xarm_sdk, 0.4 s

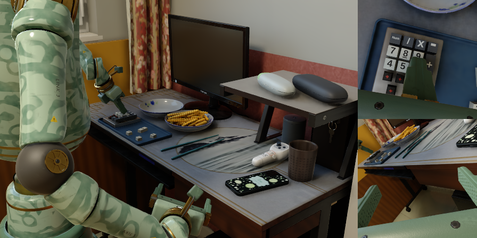R 317 -267 48, 50 86 -10, 82 -51 -27, 110. L 349 401 54, 50 14 -86, 26 -96 0, 0. Base. Camera -30 -1086 579, 36 87 -35, 92 -38 -1
right.set_servo_cartesian([317.1, -267.2, 48.1, -109.8, -73.3, -11.2])
right.set_gripper_position(850)
left.set_servo_cartesian([349.3, 401.0, 53.9, -179.7, -31.2, 15.1])
left.set_gripper_position(0)
base.move(0.0, 0.0, 0.0)

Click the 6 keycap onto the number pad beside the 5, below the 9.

right.set_servo_cartesian([317.1, -267.3, 48.3, -109.8, -73.3, -11.2])
left.set_servo_cartesian([349.1, 400.9, 34.5, -179.7, -31.2, 15.0])
